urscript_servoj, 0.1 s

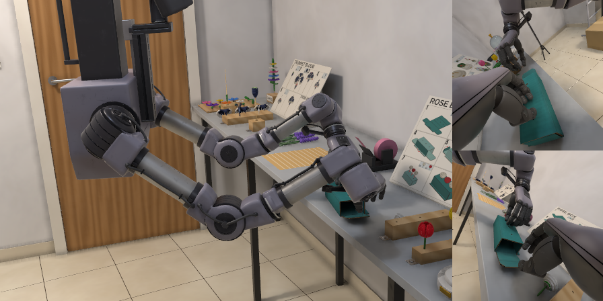R joints 47 7 74 65 -89 -50, 664 -136 864, 11 46 -88, 37 80 47, 23, tips 15 28 124, 22 65 125, 5 66 125, -13 67 122, -32 68 109. L joints 55 -14 67 30 -102 -55, 644 29 863, 2 -7 -100, -22 97 -7, 18, tips 16 -31 124, 22 -64 125, 5 -64 125, -12 -64 121, -32 -65 109. Torso joints 291. Base. Camera 332 -1457 1419, -1 96 -28, 100 -1 -6
servoj([0.8166, 0.1295, 1.2840, 1.1426, -1.5473, -0.8712]) # right
rq_move(195) # right
set_thumb([0.015, 0.028, 0.124]) # right
set_index([0.022, 0.065, 0.125]) # right
set_middle([0.005, 0.066, 0.125]) # right
set_ring([-0.013, 0.067, 0.122]) # right
set_little([-0.032, 0.068, 0.109]) # right
servoj([0.9528, -0.2483, 1.1701, 0.5225, -1.7881, -0.9653]) # left
rq_move(207) # left
set_thumb([0.016, -0.031, 0.124]) # left
set_index([0.022, -0.064, 0.125]) # left
set_middle([0.005, -0.064, 0.125]) # left
set_ring([-0.012, -0.064, 0.121]) # left
set_little([-0.032, -0.065, 0.109]) # left
set_torso([0.291])
set_base([0.000, 0.000, 0.0000])

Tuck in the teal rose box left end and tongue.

servoj([0.8825, 0.1479, 1.1416, 1.2433, -1.6294, -1.0450]) # right
rq_move(189) # right
set_thumb([0.015, 0.027, 0.125]) # right
set_index([0.022, 0.066, 0.125]) # right
set_middle([0.005, 0.067, 0.125]) # right
set_little([-0.032, 0.069, 0.109]) # right
servoj([0.9351, -0.2465, 1.1705, 0.5305, -1.7739, -0.9755]) # left
rq_move(199) # left
set_thumb([0.011, -0.028, 0.125]) # left
set_index([0.022, -0.065, 0.125]) # left
set_middle([0.005, -0.063, 0.125]) # left
set_little([-0.031, -0.065, 0.109]) # left
set_base([0.000, 0.000, -0.0001])
